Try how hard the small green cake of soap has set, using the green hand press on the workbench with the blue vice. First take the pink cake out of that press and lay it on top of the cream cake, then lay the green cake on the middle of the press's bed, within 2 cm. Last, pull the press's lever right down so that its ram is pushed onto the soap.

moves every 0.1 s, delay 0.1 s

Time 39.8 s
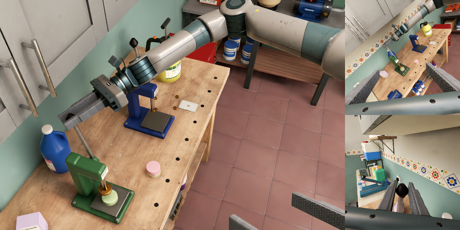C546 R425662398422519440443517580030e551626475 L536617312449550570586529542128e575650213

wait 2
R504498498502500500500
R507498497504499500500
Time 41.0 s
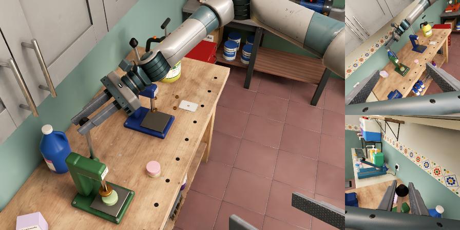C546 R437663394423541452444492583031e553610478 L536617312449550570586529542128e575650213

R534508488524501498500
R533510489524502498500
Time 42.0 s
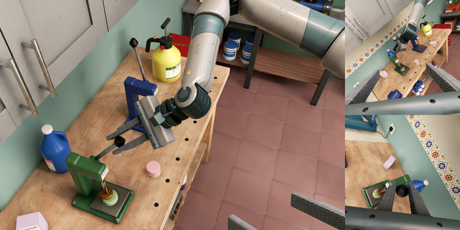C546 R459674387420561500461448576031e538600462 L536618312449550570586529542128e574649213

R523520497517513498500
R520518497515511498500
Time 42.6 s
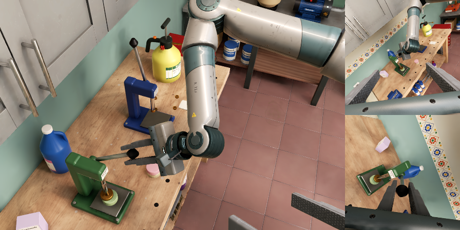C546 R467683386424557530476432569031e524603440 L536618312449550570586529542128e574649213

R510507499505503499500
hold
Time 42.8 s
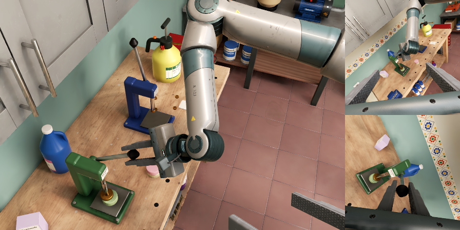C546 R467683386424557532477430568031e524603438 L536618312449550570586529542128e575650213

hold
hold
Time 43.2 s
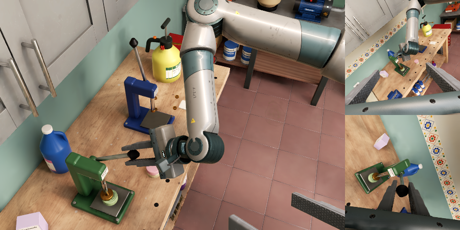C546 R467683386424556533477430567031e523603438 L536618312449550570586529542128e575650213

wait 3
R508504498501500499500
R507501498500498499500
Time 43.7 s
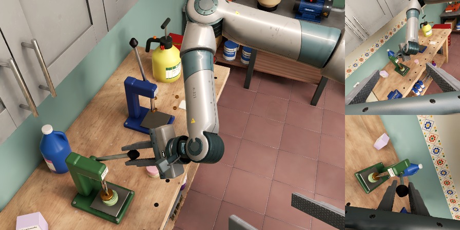C546 R467683386424556533477430567031e523603438 L536618312449550570586529542128e575650213

R503497499497495498500
R499492499494491498500e514500528
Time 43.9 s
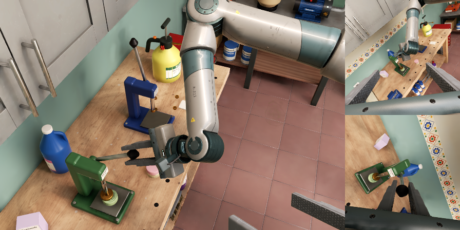C546 R467683386424557532476430567031e524603438 L536618312449550570586529542128e575650213

R494486500489488498500e523504543
R489481501485485498500
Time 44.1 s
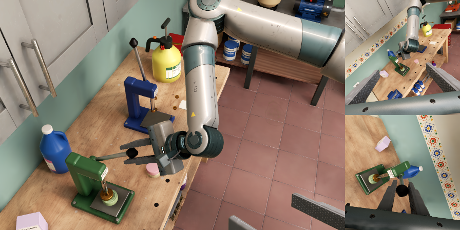C546 R466681387423558527473431568031e525602441 L536618312449550570586529542128e575650213

R485477502482484499500
R482477503479484500500
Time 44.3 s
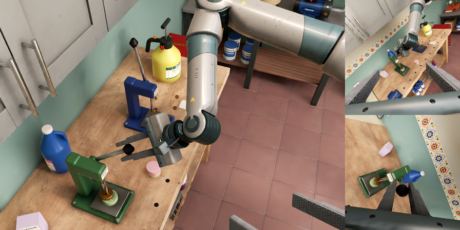C546 R462677387422561512463439570031e533602455 L537617312449550570586529542128e575649213

R481478503478486500500
R479478504477488501500
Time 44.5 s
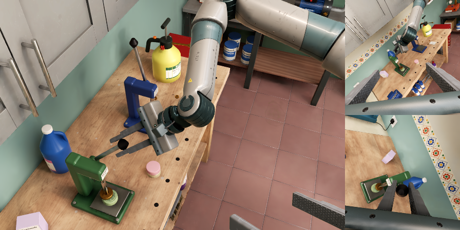C546 R458674388421562498456446572031e540602464 L537617312449550570586529542128e575650213

R477479505476489501500
R476480506476491502500
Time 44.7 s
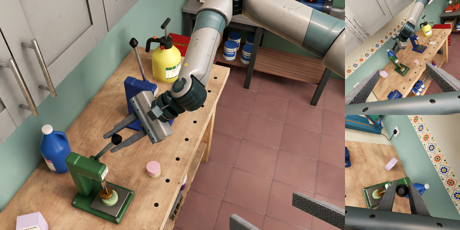C546 R454671389422561485450455574031e546603470 L537617313449550570586529542128e575650213

R474481506475492502500
R473485507475494502500
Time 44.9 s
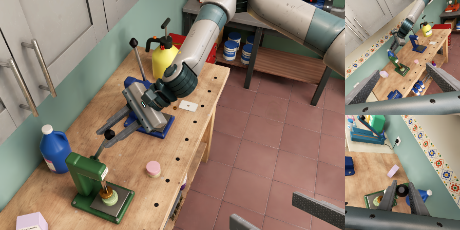C546 R450668390423558472445465576031e550604474 L536617313449550570586529542128e575650213

R473485508474496502500
R472486508474497503500
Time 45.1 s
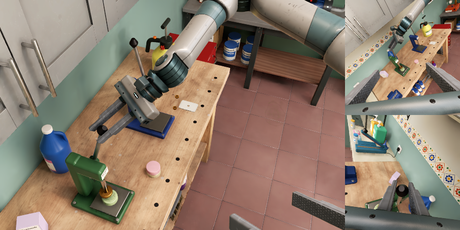C546 R446666391424554463442472577031e551605476 L536617313449550570586529542128e575650213

R471488509474499503500
R470490510474500502500
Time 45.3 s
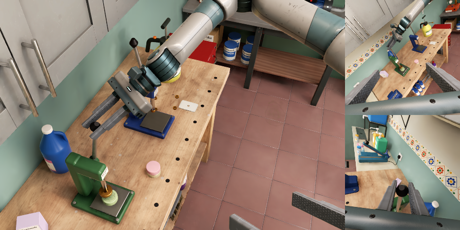C546 R442664392425547453440482578031e553606477 L536617313449550570586529542128e575650213

R469492510474502502500
R470494510475503502500
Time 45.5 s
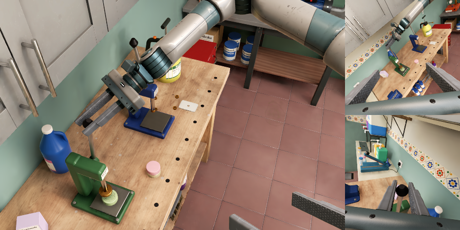C546 R435662395426537444439496579031e552609477 L536617313449550570586529542128e575650213

R473496508478504502500
R477497507481505501500
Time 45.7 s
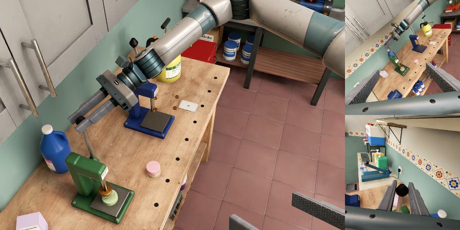C546 R431662396425529440439505579031e552615476 L536617313449550570586529542128e575650213

R482498505486505500500
R487500503489505500539
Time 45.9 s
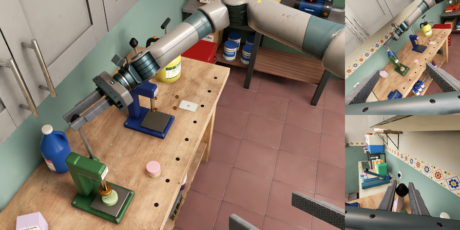C546 R427662398424523439440511579031e551620476 L536617313449550570586529542128e575650213

R492500501
hold
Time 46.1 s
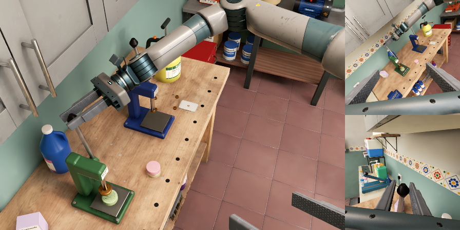C546 R426662397424521439440514579051e551621475 L536617312449550570586529542128e575650213

hold
hold
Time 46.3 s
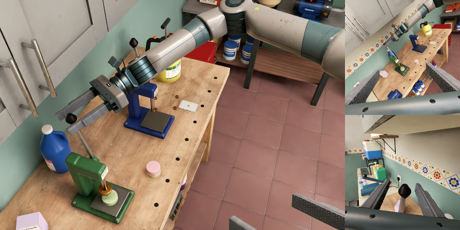C546 R425663397423520440442516580070e551624475 L536617312449550570586529543128e575650213

R501497502 L502499500
hold
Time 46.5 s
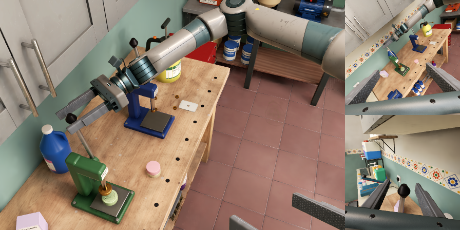C546 R425662398422520440442516580070e551625475 L536617312449550570586529542128e575650213

hold
R501499499 L501499499
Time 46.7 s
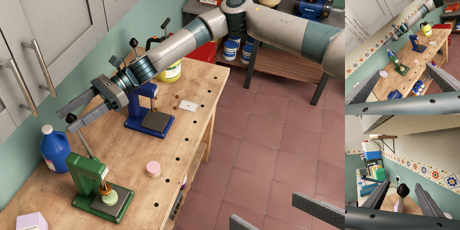C546 R425662398422520440443516580070e551625475 L536617312449550570586529542128e575650213

hold
hold
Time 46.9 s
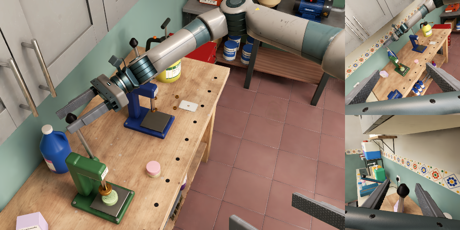C546 R425662398422520440443516580070e551625475 L536617312449550570586529542128e575650213

hold
hold
hold
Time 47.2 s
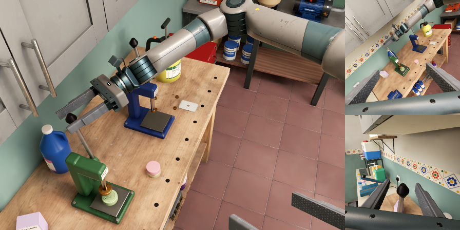C546 R425662398422520440443516580070e551625475 L536617313449550570586529542128e575650213

R503499498
hold
hold
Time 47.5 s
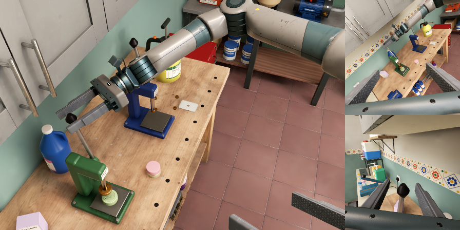C546 R425662398422520440443516580070e551625475 L536617312449550570586529542128e575650213

hold
R505496502
R509495505
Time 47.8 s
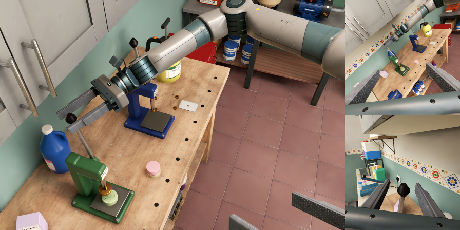C546 R425662398422520440443516580070e551625475 L536617312449550570586529542128e575650213

R518493510
R527493514
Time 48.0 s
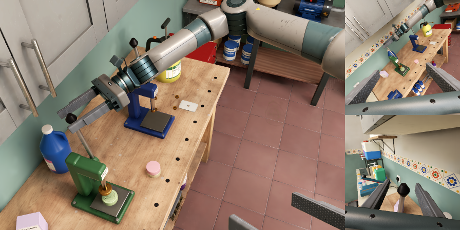C546 R427662399422520440443516580070e553625477 L536617312449550570586529542128e575650213

R538492516
R546492515
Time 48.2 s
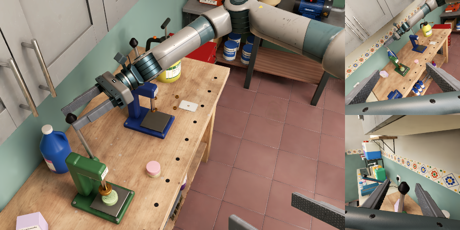C546 R430661401422520441443516580070e556624479 L536617312449550570586529542128e575650213

R547492510
R543494504
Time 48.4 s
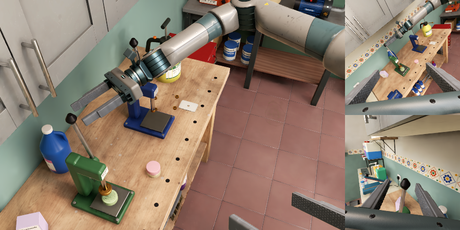C546 R437660404422520441443516581070e562625484 L536617313449550570586529542128e575650213

R533496499
R524498497
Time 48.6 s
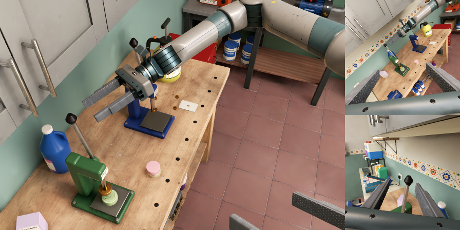C546 R444659406422520441443516581070e569626487 L536617313449550570586529542128e575650213

hold
R507499498
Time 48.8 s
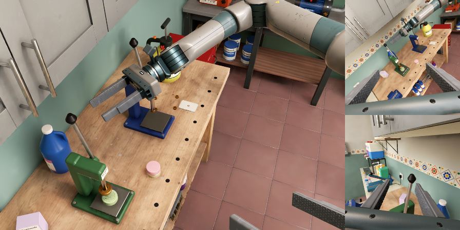C546 R448658405422520441443516580070e572627489 L536617312449550570586529542128e575650213

hold
R503499499
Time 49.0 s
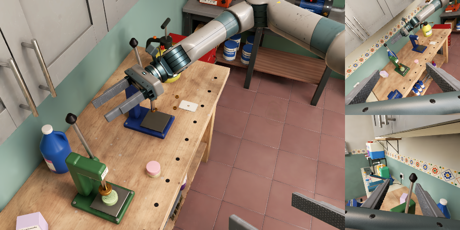C546 R450658405422520440443516580070e573627489 L536617312449550570586529542128e575650213

hold
hold
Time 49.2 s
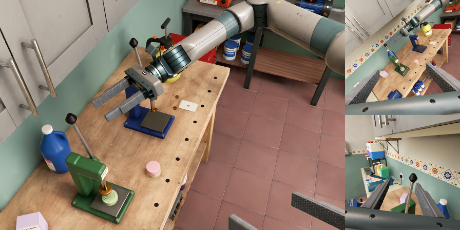C546 R450658405422520440443516580070e573627490 L536617312449550570586529542128e575650213

hold
R502499499
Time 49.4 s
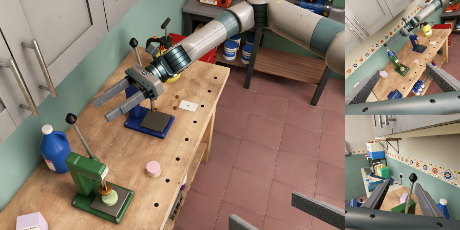C546 R450658405422520440443516580070e573627490 L536617313449550570586529542128e575650213

hold
hold
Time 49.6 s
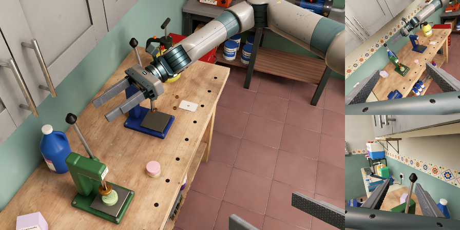C546 R450658405422520440443516580070e573627490 L536617313449550570586529542128e575650213

hold
hold
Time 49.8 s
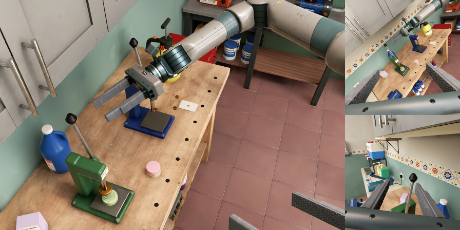C546 R450658405422520440443516580070e573627490 L536617312449550570586529542128e575650213

done
